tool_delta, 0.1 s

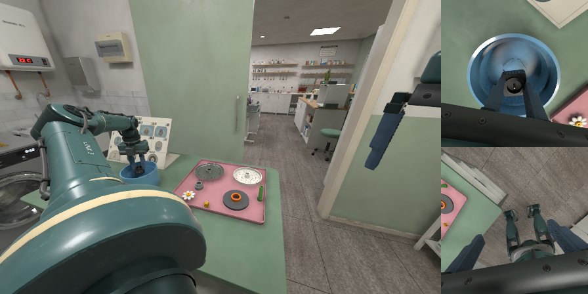R 241 96 123, 0 100 0, 59 0 -81, 110. L -387 372 596, -1 100 -1, 99 1 11, 32. Base. Head 54 24. Camera 473, 0 41 91, 100 0 0

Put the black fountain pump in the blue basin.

R500500500 L500500503500501485491 B500500500
